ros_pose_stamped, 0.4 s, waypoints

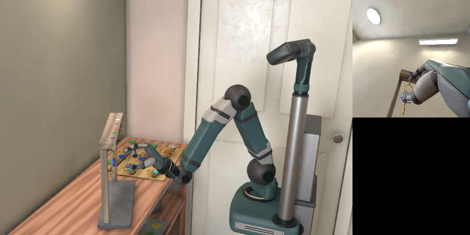R 477 365 255, 65 76 -6, 24 -12 96, 20, tips 16 22 124, 15 72 126, 6 43 74. Base. Camera -97 1491 798, 32 -90 -30, -94 -34 3
pose: {position: {x: 0.4768, y: 0.3653, z: 0.2548}, orientation: {x: 0.341, y: 0.644, z: 0.668, w: 0.151}}
gripper: {position: 0.0203}
thumb: {thumb_x: 0.0156, thumb_y: 0.0223, thumb_z: 0.1243}
index: {index_x: 0.0153, index_y: 0.0719, index_z: 0.1256}
middle: {middle_x: 0.0064, middle_y: 0.0432, middle_z: 0.0741}
base: {forward: 0.0000, left: 0.0000, turn_left: 0.000}

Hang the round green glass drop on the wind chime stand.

pose: {position: {x: 0.5139, y: 0.2330, z: 0.2315}, orientation: {x: 0.511, y: 0.653, z: 0.546, w: 0.119}}
gripper: {position: 0.0242}
thumb: {thumb_x: 0.0156, thumb_y: 0.0193, thumb_z: 0.1243}
index: {index_x: 0.0153, index_y: 0.0739, index_z: 0.1256}
middle: {middle_x: 0.0063, middle_y: 0.0433, middle_z: 0.0743}
